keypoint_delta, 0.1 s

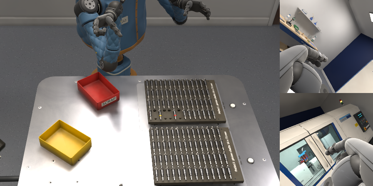R -105 953 1364, 32 20 -93, -89 -26 -37, 71, tips 17 -13 122, 29 105 124, 6 44 77, -13 40 67. L 333 1049 1712, -1 2 -100, -99 12 2, 96, tips 17 13 122, 29 -106 124, 6 -107 125, -18 -107 121. Camera 1411, 3 69 72, 100 -4 0

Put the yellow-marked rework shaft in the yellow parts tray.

R518519498480489488504504505t500511502i498483502m500500498r500500500 L500500500500500500500500500
